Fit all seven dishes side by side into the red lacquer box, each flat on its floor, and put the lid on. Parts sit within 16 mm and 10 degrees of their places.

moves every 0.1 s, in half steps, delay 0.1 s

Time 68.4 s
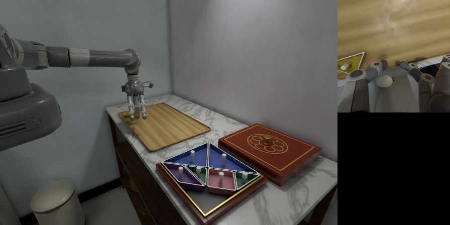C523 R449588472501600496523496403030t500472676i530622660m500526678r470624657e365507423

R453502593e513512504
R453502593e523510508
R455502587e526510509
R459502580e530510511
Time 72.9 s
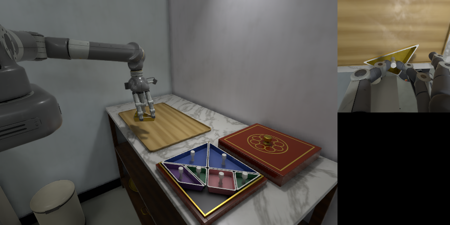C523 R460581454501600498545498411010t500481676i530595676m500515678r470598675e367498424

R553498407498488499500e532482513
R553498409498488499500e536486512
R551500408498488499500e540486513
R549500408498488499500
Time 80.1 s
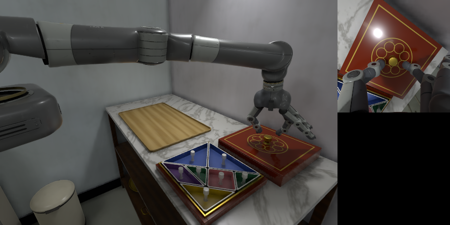C523 R594584399516598511586491451044t500465676i530622659m500533678r470625657e485502389

R501510498
R501520498
R500528500
R500530500
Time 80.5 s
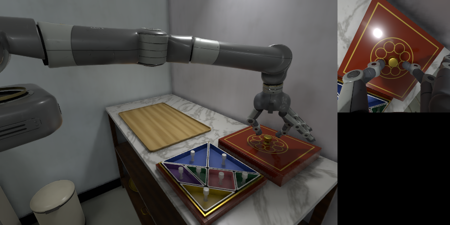C523 R594587399516598511586491451044t500465676i530622659m500533678r470625657e485504389

R501526498
R501518498t500505500i500503497m500495500
R500510500
Rt500505500m500495500
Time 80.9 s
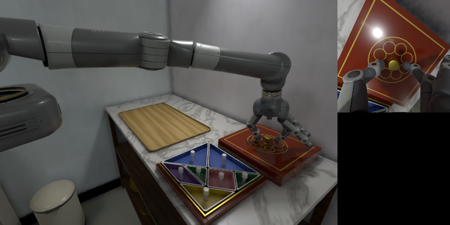C523 R594592399516598511586491451041t500467676i530622660m500531678r470625657e486506388

R500500500t500505500i500503497m500495500
R500500500t500505500m500495500
Rt500505500m500495500
Rt500505500m500495500
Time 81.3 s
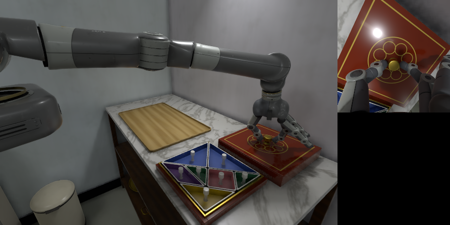C523 R594592399516598511586491451029t500472676i530621660m500525678r470625657e486507388

Rt500505500m500495500
Rt500505498i500503497m500492497r500499501
Rt500513495i500500499m500479491r500494505
Rt500521491i500496503m500467484r500493506
R500498500t500523490i500494505m500465483r500492506
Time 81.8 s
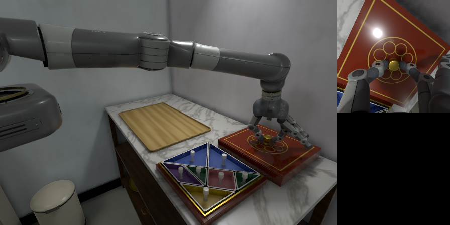C523 R594592399516598511586491451023t500475676i530618662m500522678r470622659e486507388

R500492500t500523490i500494504m500465483r500492506
R500480500i500496503r500492506
R500460500i500496502r500492505
R500442500i500495503r500492505
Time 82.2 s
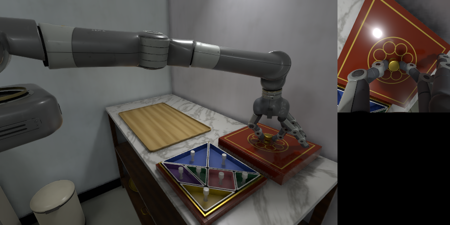C523 R594589399516598511587491451022t500476675i530611668m500522678r470612667e486506388

R497432497r500492505e490470514
R494434498i500494504r500492505
R483456493i500494503r500492505
R469476485r500492504
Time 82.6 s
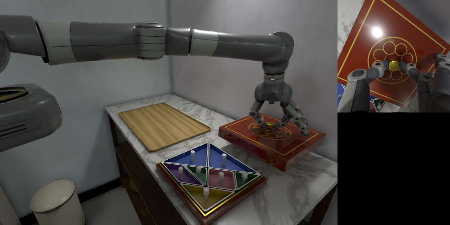C523 R594576399517598511586491451022t500476675i530605672m500522678r470603672e484499391

R447490475500500500500
R429494465i500496502
R414498459i500495502r500497501e442472559
R405498455e439476556
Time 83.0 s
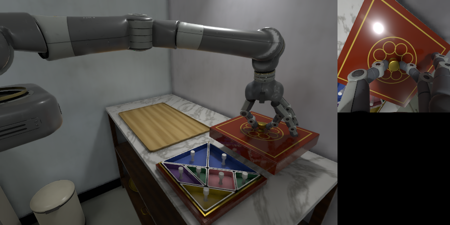C523 R580574393517598512586491451022t500476675i530600674m500522678r470596676e475492402

R401498452
R401498452i500498501
R401498452e448468531
R401500452e451472526
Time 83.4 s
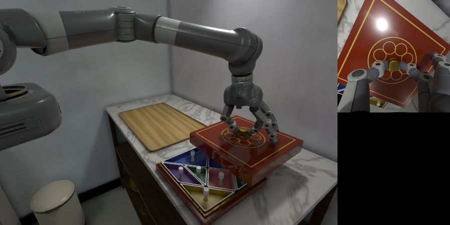C523 R559574382517598511586490451022t500476675i530595676m500522678r470594676e461485414

R403498452e455470521
R405498455e458470517
R416500460e468478512
R433504467
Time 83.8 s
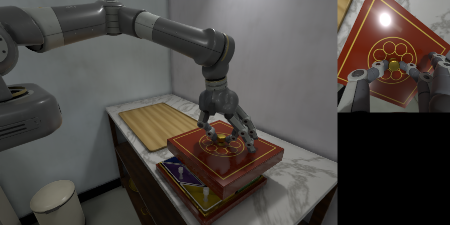C523 R537574372517598511586491451022t500476675i530595676m500522678r470594676e450478419

R455518477
R475528487
R490526493
R497516497
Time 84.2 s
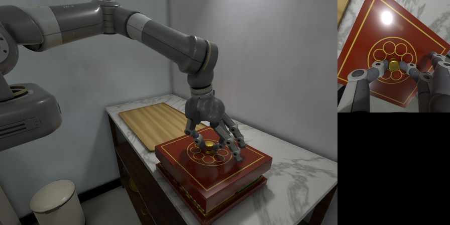C523 R528579368517598511586491451022t500476675i530595676m500522678r470594676e446477421

R501506498
hold
R500498500
hold
hold
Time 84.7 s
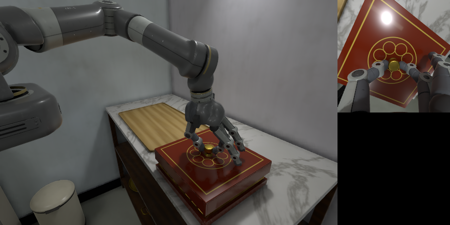C523 R528581368516598511586491451022t500476675i530595676m500522678r470594676e447479421

R500504500
R499512502
R498518501
R498520499
R498518499
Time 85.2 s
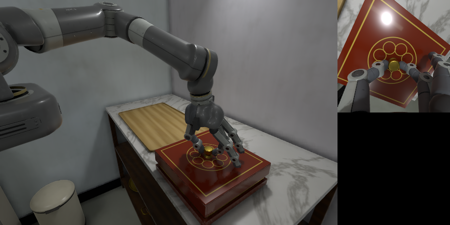C523 R528583368516598511586491451022t500476675i530595676m500522678r470594676e447480421

R500518500t500518493m500471488
R500512500500498500500t500507498m500489497
Rt500499500m500501500e499510502
R500500500500500500500t500498500m500502500
